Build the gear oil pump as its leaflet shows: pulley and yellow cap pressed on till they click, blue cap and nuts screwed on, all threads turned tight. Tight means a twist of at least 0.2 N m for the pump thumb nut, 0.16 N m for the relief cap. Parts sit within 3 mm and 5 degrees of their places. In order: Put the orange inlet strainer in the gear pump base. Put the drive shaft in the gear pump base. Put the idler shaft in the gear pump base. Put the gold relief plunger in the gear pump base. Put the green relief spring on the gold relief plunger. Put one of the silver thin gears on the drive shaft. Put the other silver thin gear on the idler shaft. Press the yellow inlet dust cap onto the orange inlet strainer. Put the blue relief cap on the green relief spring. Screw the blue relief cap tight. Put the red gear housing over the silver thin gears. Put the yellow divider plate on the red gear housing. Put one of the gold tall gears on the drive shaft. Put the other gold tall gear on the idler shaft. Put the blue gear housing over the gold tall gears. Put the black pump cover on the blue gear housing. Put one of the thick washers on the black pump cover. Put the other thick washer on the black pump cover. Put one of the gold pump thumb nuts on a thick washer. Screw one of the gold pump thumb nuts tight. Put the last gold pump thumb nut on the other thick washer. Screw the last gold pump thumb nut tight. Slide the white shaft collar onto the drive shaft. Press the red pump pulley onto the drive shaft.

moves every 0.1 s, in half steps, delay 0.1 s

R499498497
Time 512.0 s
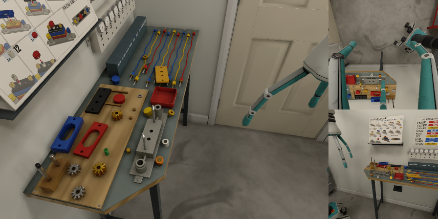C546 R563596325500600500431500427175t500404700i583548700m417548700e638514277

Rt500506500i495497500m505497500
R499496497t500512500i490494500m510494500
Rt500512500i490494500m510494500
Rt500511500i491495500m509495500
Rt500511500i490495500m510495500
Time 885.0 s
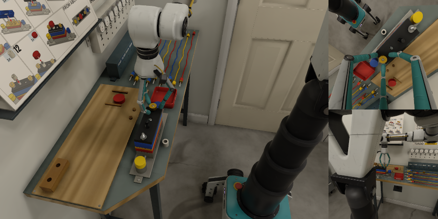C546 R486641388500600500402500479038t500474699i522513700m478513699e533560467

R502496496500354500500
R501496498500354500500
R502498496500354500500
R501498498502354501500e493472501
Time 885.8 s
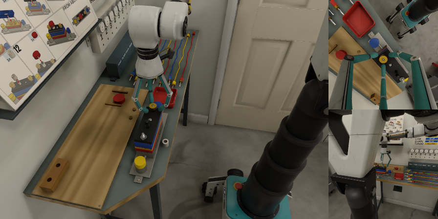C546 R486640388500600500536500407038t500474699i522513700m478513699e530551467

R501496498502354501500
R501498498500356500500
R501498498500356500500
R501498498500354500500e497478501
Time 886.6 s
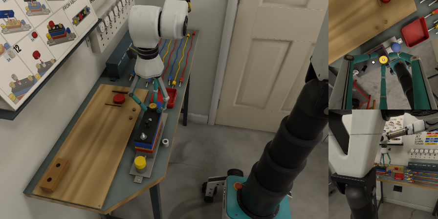C546 R486640388500600500587500550038t500474699i522513700m478513699e529543466

R501496498499402502500
R502498496500448500500
hold
R501498498
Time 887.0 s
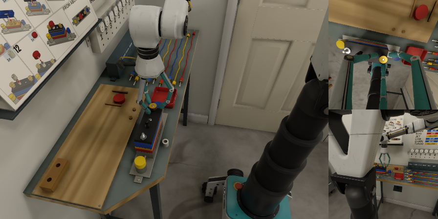C546 R486640388500600500549500587038t500474699i522513700m478513699e528541466

hold
Rt500503500i497498500m502499500
R502498496500504500500t500508500i492496500m506496500
R502498496500510500500t500512500i490494500m509494500
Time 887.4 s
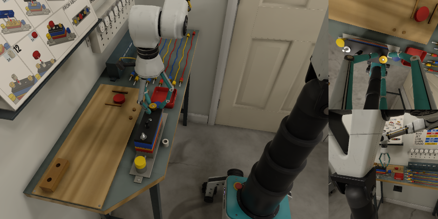C546 R486640388500600500549500587035t500476699i521512700m479513699e528541466

R502498496500524500500t500501500i498499499m501499500
R501498498500542500500t500505498i493496497m506496498
R503498499500568500500t500509496i486492494m512493495
R503498499502592501500t500513496i482490494m516491494
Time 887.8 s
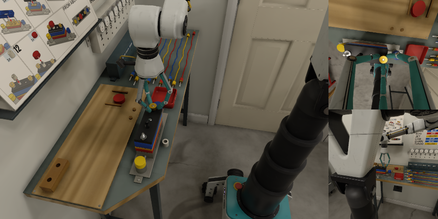C546 R486640388500600500567500574021t500484698i515508699m485509699e529542466

R502498496502612501500t500508498i486494496m511493496e502512501
R502498496502626501500i487495496
R502498496500634500500i487496496
R502498496500636500500
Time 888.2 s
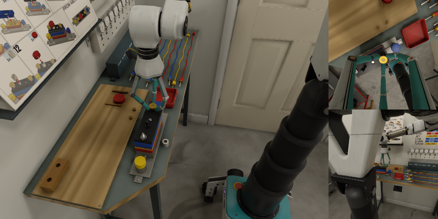C546 R486640389500600500599500514020t500484698i515507699m486509698e529545466

R501498498500636500500t500509497i485495495m512492496e506518506
R502498496500636500500t500508497i486496495m511493496
R502498496500636500500
R502498496500638500500i485495495m512492496
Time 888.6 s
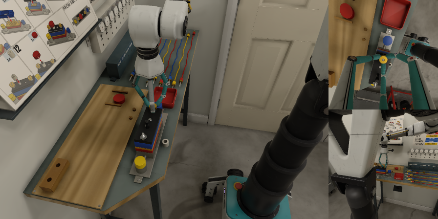C546 R486640389500600500584500446020t500484698i515507699m485509698e530548467

R502498496500638500500t500510497i484494494m514491495e505520503
R499498497500638500500t500511497i482493493m516490494
R499498497500636500500t500512496i481492492m517490493
R499498497500636500500t500507498i486496496m511493496
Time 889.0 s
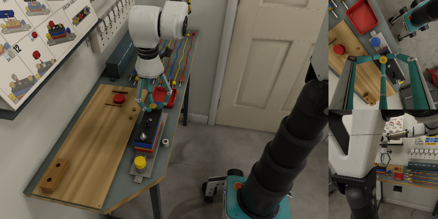C546 R487640389500600500509500400019t500484698i514507699m486508698e531552467

R499498497500636500500t500509498i484495495m512492496
R499498497500636500500t500511497i482494494m514491495e508522502
R499498497500636500500t500512496i480493492m516490493
R501498498502638501500i480493493
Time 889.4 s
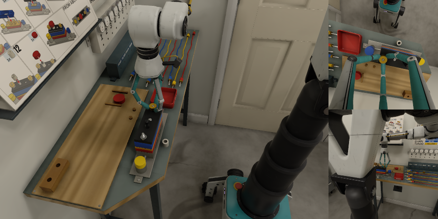C546 R487640388500600499435500424019t500484698i514507699m485508698e532557467

R501498498502638501500
R500498500500638500500m516490494e510526503
R500498500500636500500t500509497i483495494m514491495
R500498500500636500500t500507498i486497495m511493496
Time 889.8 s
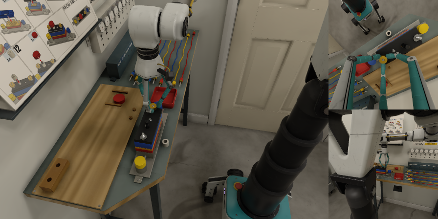C546 R486640388500600499400500495019t500484698i514507699m485508698e533561467

R500498500500636500500t500509497i484495494m513492495
R501498498500636500500t500511497i482494494m515491495e510528499
R503498499500638500500t500509497i484495494m513492495
R503498499500638500500i485496495m512493496
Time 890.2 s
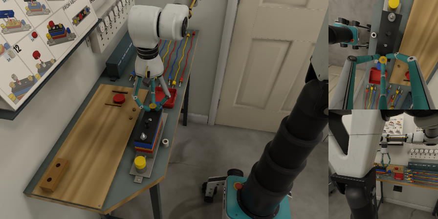C546 R486640388500600499427500568019t500484698i514507699m485508699e535567466

R503498499500638500500t500510497i484495494m514492494e512532495
R503498499500628500500t500508498i486496496m511494496
R503498499502592501500t500509498i485495495m514493495
Rt500508498i485496495m512493496
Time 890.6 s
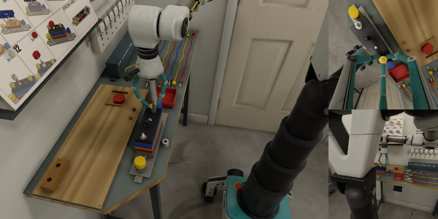C546 R486640388500600499493501600020t500484698i514508699m485508698e537572465

Ri486496495m511494496
hold
Rt500509497i484495495m514493495
Rt500508498i488496496m511494496
R503498499500498500500t500503499i496499499m504498499
R503498499500492500500t500499500i501500500m499500500
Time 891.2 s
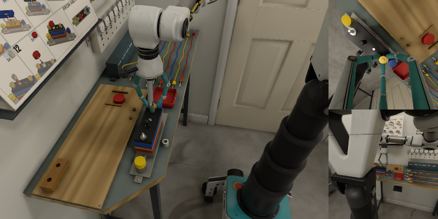C546 R486640388499600500499500600020t500484699i514508699m485508699e537573465

R503498499500480500500t500499500i501501500m499501500
R501498498501462498500t500498500i501501500m498501500
R502498496501424498500t500498500i502502500m498502500e491476504
R502498496500390500500t500494500i505503500m495503500
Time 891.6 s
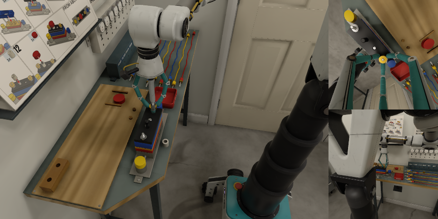C546 R486641389500600500478500598025t500480699i516509699m483509699e536571465

R502498496500366500500t500493500i506504500
R501498498500358500500t500495500m496503500e491464509
R501498498500354500500
R501498498500354500500m499501501
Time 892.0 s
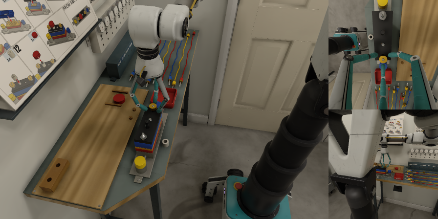C546 R486640389500600500414500552038t500474699i522513699m478513699e534565467

R502498496500354500500
R502496496500354500500e491468504
R502498496500354500500
R502498496500354500500t500500501
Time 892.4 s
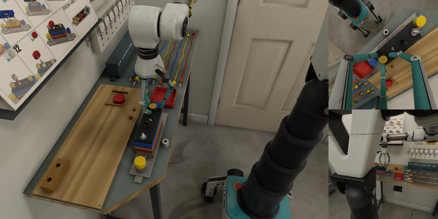C546 R486640389500600500405500469039t500474699i522513699m478513700e533560467

R502498496500354500500e492468502
R501498498500354500500
R502498496500354500500
R501498498500354500500
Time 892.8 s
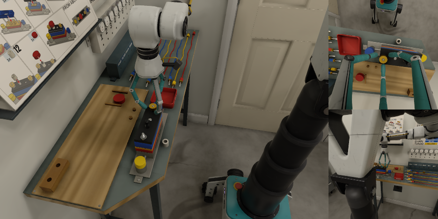C546 R486641389500600500462500407039t500474700i522513699m478513700e531555467

R502498496500354500500e492472498
R501498498502356501500
R502498496502356501500
R501498498500354500500
